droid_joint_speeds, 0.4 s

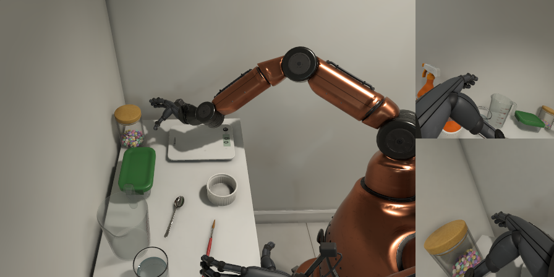R joints 31 55 20 77 24 -39 25, 726 -411 97, 92 16 -37, 17 -99 0, 81, tips 13 -31 89, 18 110 90, 3 110 91, -11 111 88. L joints 20 13 1 130 -60 -53 83, 498 168 241, 40 -87 -28, -91 -34 -24, 81, tips 12 31 89, 18 -110 90, 3 -110 91, -11 -111 87. Torso joints 23. Camera 561 525 851, -2 -74 -68, -100 3 0

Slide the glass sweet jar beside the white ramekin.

[-0.10, 0.17, -0.04, -0.29, 0.09, 0.08, -0.10, 0.00, 0.000, 0.022, 0.020, 0.000, -0.030, 0.022, 0.000, -0.030, 0.023, 0.000, -0.030, 0.023, -0.04, 0.03, 0.01, -0.06, -0.08, 0.02, -0.10, 0.00, -0.001, -0.008, 0.010, 0.000, 0.014, 0.011, 0.000, 0.013, 0.011, 0.000, 0.013, 0.008, 0.000]
